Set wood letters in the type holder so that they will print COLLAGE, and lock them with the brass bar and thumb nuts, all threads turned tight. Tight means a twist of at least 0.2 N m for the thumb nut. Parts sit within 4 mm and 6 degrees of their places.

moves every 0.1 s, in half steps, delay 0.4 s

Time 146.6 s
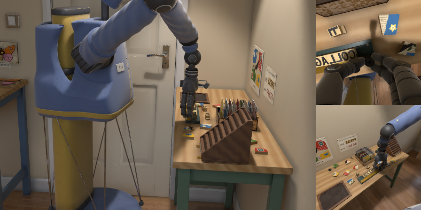C517 R546638693499600500458500409012t500482675i515517677m485516677e507503603

R500496497498598499500t500518492i500487495m500488495
R498496499498596499500
R498496499498596499500t500517492e495508491
R498496499500596500500t500517493
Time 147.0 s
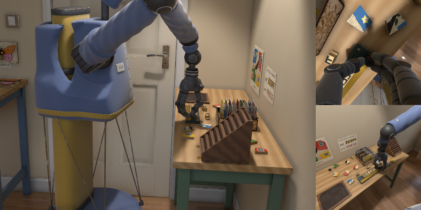C517 R546638692499600500408499460013t500482675i515517677m485517677e507505602

R497496500499596502500e498506493
R497496500497596500500
R497496500498596499500e498506493
R497496500498596499500
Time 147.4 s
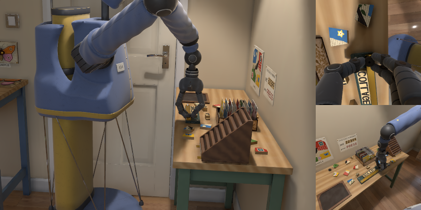C517 R546638692500600500405500531013t500482675i515517677m485517677e507506601

R497496500500598500500t500516493i500488495m500489496e496508492
R496496502500598500500
R496494502498598499500e495506493
R496496502498596499500
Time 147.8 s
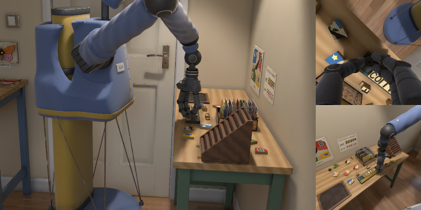C517 R546638691499600500449500586013t500482676i515517677m485517677e507507601

R497496503498596499500e498506493
R497494503500596500500
R497496503500596500500e498506496
R499496504500598500500
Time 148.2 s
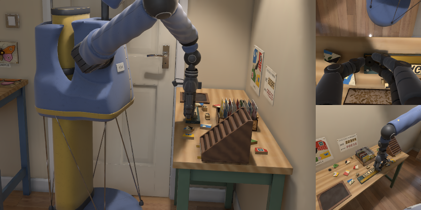C517 R546638691499600500519500598013t500482676i515518677m485517677e507508600

R499494504498588499500
R499494504500566500500e498504496
R500496503500542500500
R500496503500520500500
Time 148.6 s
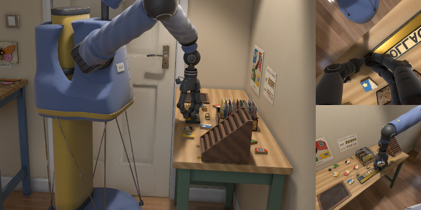C517 R545638691499600500579501561013t500482676i515518677m485517677e507509599

hold
hold
R499494502500492500500t500513495i500490496m500491497
R499494502500482500500t500505498i500496499m500497499
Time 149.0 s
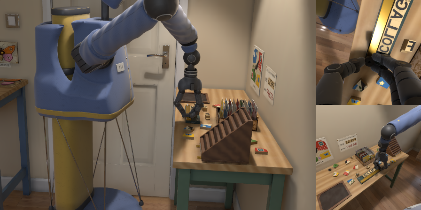C517 R545638692499600500599501515013t500482676i515517677m485517677e508510599

R499492502500462500500t500499500i500501500m500501500
R500490500500442500500t500498500i500502500m500502500e493494499
R500490500500424500500t500498500i500502500m500503500e492492501
R500490503500410500500e493494499
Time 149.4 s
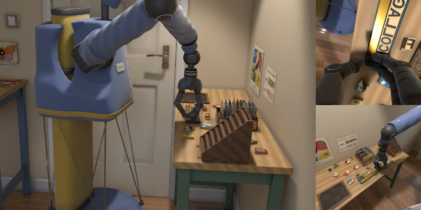C517 R545638692499600500599501514013t500482676i515518677m485517677e508510599

R500492503500404500500e494498498
R500494500500404500500t500500499i500500499e494498498
R500496500500402500500
R502496501500402500500t500498500i500501500m500501500e497498497
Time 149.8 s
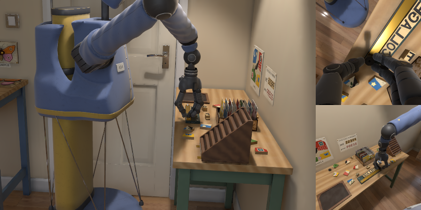C517 R545637691499600500586501552019t500479676i515521678m485519677e507509599

R502498501500404500500t500498501i500502501m500502501
R500498503500406500500e499498502
R500498503500404500500
R500496503500402500500m500501500e497496503
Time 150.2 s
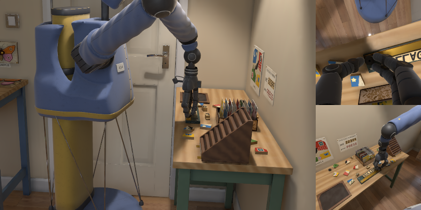C517 R545636691500600500530500595020t500478675i515521677m485520677e506507599

R500496503500402500500t500499500
R501496506500404500500e499498502
R501498506500402500500
R501498506500402500500e499496502
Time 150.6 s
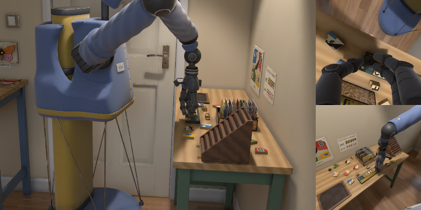C517 R546636691499600500460500592024t500476676i515522678m485522678e506506600

R499498504500404500500
R499496504500404500500e499496502
R499498504500404500500
R499498504500402500500e497498500
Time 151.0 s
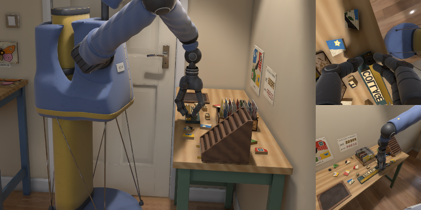C517 R546636691499600500409500541025t500475676i515522678m485523678e506505601

R497498503500404500500
R497496503500402500500e496496499
R496498505500402500500
R496498505500404500500e497496500
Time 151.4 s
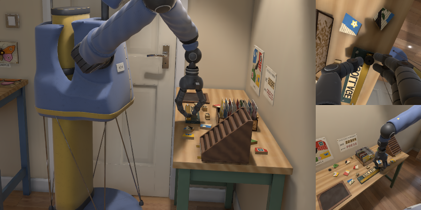C517 R546636692499600500404499471025t500475676i515522678m485523678e506504602

R497498503502404501500
R496496502502402501500e494498498
R496498502500404500500
R496498502500404500500e497498500
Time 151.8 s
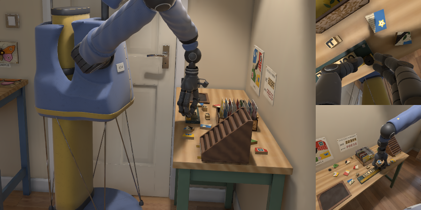C517 R546636692500600499448499415025t500475676i515522678m485523678e506502603

R496502502500404500500
R497502500500404500500e497500497
R497502500500404500500
R497502500500414500500e497502497
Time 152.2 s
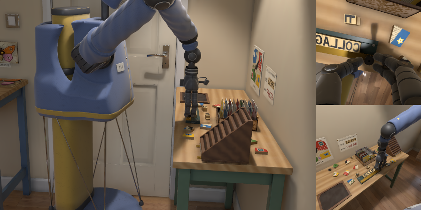C517 R546636692499600500518500402025t500475676i515522678m485523678e506501604

R497504500500432500500
R499502502500456500500
hold
hold
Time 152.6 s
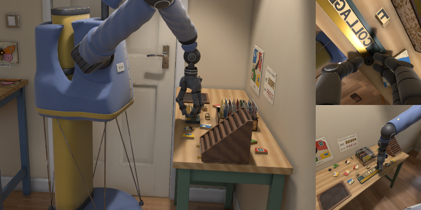C517 R545636692500600499578500438025t500475676i515522678m485523678e506500604

R497498503500500500500
hold
hold
R499498502500508500500t500505500i500496500m500495500
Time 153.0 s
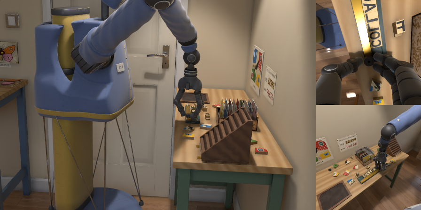C517 R545637692500600500595500469025t500475676i515522678m485523678e506501604

R500498503500518500500
R499496504500536500500i500496500e500500500
R499496504500556500500t500503499i500498499m500498499
R499498504500576500500t500511495i500493497m500493497
R499498504498588499500t500518492i500487495m500487494e503508497
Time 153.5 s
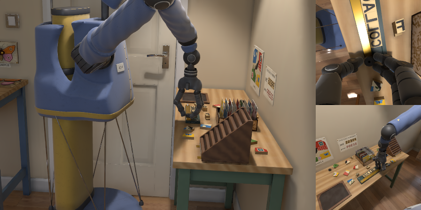C517 R545638692500600500594500465021t500478676i515521678m485521678e506501604

R502498504498594499500t500518492i500487495m500486494
R502496504500598500500t500520491i500485494m500484494e500506497
R500496503500598500500t500520491i500485494m500484494
R502496501498598499500t500521491i500484494m500483494
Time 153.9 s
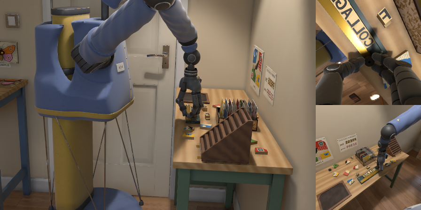C517 R545638692499600500568500427015t500481676i515518677m485518677e506501604

R502496501498596499500e499508494
R502496501500598500500m500484494
R502496501500598500500t500519492i500486495m500485495e499508492
R500496500500596500500t500517493i500487495m500486495
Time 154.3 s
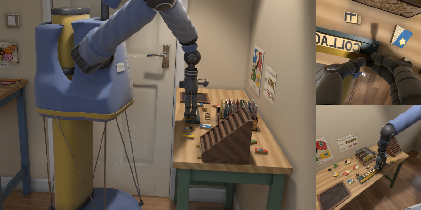C517 R546638693499600500502500400013t500482675i515517677m485517677e507502604

R500496500498598499500t500516493i500488495m500487495e498506493
R500496500498598499500t500515494i500489496m500488495
R500496500498598499500t500514494m500489495e498508493
R500496500500596500500t500513495i500490497m500490496
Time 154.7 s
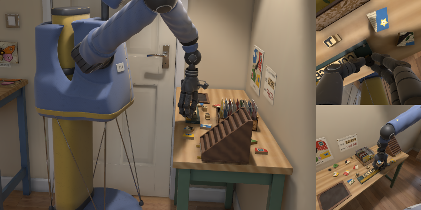C517 R546638692499600500436499423013t500482676i515517677m485517677e507504603

R497496500500596500500e496508492
R497496500498598499500i500490496
R497496500498598499500e498508493
R497496500500596500500t500512495i500491497m500491497
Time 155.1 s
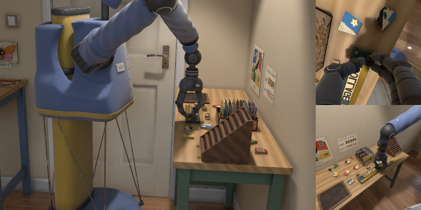C517 R546638692499600500401499486013t500481676i515517677m485517677e507505602

R497496500500596500500e496508492
R497496500500596500500
R496496502498596499500e499508494
R496496502498598499500t500511496i500492497
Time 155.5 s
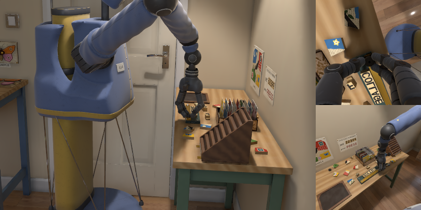C517 R546638691500600500417500555014t500481676i515517677m485517677e507506601

R497496503500598500500e497506495
R497496503500596500500
R496496502500596500500t500510496m500492497
R497496503500596500500i500493497m500493497e498508496
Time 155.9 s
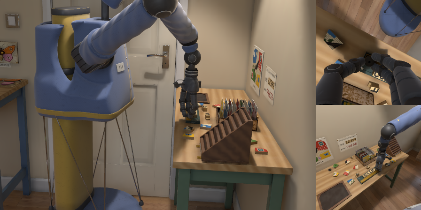C517 R546638691500600500474500597014t500481676i515517678m485517678e507507600

R497496503497598500500
R496496505497598500500e503506497
R497496503500596500500e496508492
R497496503501588498500t500511496i500492497m500491497
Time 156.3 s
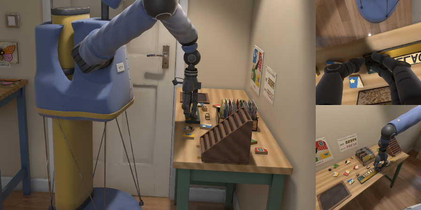C517 R545638691500600500544500590014t500481676i515517678m485517678e507509599

R499496504498568499500
R499496504500542500500t500512495i500491497
R499496504500520500500
R499496502
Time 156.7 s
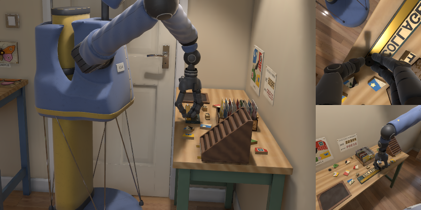C517 R545638692499600500592501538014t500481676i515517677m485517677e508509600

hold
hold
R499496502500492500500t500506498i500496499m500495499e494496498
R499496502500482500500t500501500i500499500m500499500
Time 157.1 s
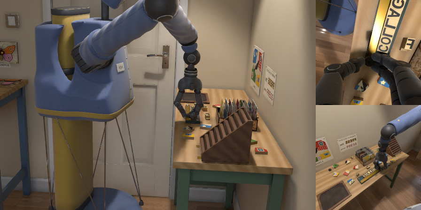C517 R545638692499600500599501512014t500481676i515517677m485517677e508510599

R499494502500464500500t500499500i500501500m500501500
R499492502500444500500t500497500i500502500m500503500
R500492500500424500500t500497499i500503499m500503499e493496496
R500492500500410500500e491492498
R499492502500404500500t500499500m500502500e493494499
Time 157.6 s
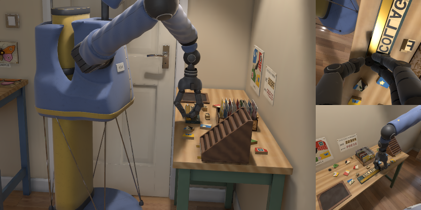C517 R545637692499600500598501518015t500480676i515518678m485517678e508509599

R499492502500404500500e494498498
R502494501500404500500i500501500e494498498
R502496501500402500500m500501500
R502498501500402500500t500499500i500501501m500502500e497500500
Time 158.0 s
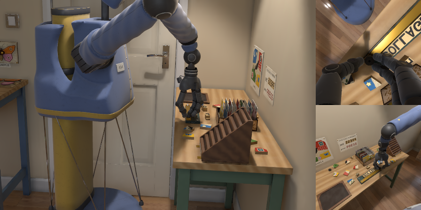C517 R545636691499600500575501566022t500477676i515521677m485520677e507508599

R502498501500404500500i500501501
R500498503500404500500e499498502
R500498503500404500500
R502496504500402500500e499498502
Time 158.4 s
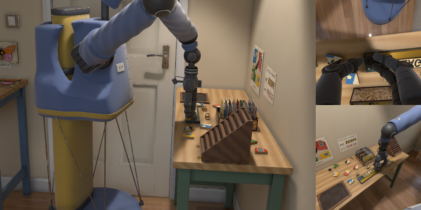C517 R545636691500600500513500599023t500477676i515522677m485521678e506507600

R501496506500402500500
R501496506500404500500e500496503
R499498504500402500500
R499498504500404500500e499496502
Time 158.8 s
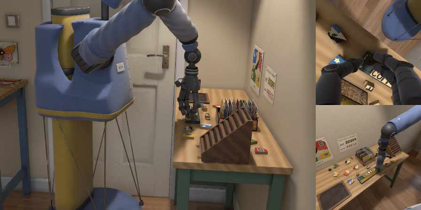C517 R546636691500600500444500583025t500476676i515523678m485523678e506506600

R499498504500404500500
R499496504500402500500e496496502
R497498503500404500500
R497498503500404500500e497498500
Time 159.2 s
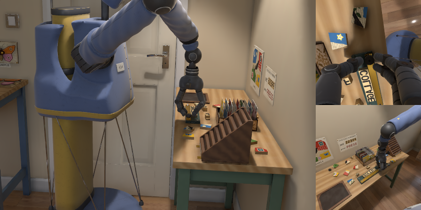C517 R546636692499600500403499524025t500476676i515523678m485523678e506505601

R497498503500404500500
R496498505500404500500e497498500
R496498505502402501500
R497496503502404501500e496496499
